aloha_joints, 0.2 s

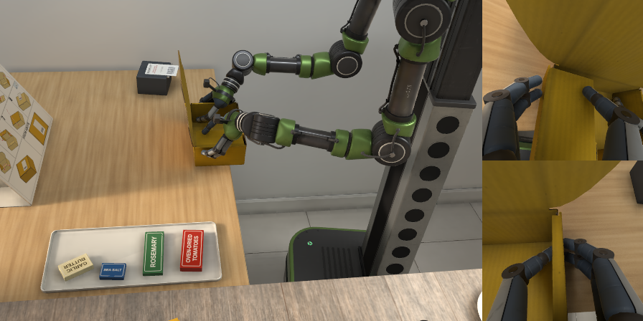R joints -2 3 87 48 -65 52, 620 -121 26, 68 8 -73, 18 -98 7, 4, tips 0 -15 143, 12 7 145, -12 5 145. L joints -6 -9 103 58 -46 75, 572 92 83, 70 -12 -70, 17 -93 33, 62, tips 0 40 145, 12 -39 147, -12 -39 147. Torso joints 721. Base. Camera 462 1388 1096, 0 -77 -64, -100 -4 5
[-0.112, -0.149, 1.800, 1.013, -0.805, 1.308, 0.49, 0.000, 0.040, 0.145, 0.012, -0.039, 0.147, -0.012, -0.039, 0.147, -0.032, 0.057, 1.516, 0.843, -1.133, 0.912, 0.03, 0.000, -0.015, 0.143, 0.012, 0.007, 0.145, -0.012, 0.005, 0.145, 0.721, 0.000, 0.000, 0.000]

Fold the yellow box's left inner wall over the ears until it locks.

[-0.113, -0.146, 1.798, 1.008, -0.805, 1.312, 0.48, 0.000, 0.039, 0.145, 0.012, -0.039, 0.147, -0.012, -0.039, 0.147, -0.030, 0.043, 1.489, 0.888, -1.079, 0.827, 0.00, 0.000, 0.001, 0.136, 0.012, -0.005, 0.139, -0.012, -0.006, 0.139, 0.720, 0.000, 0.000, 0.000]
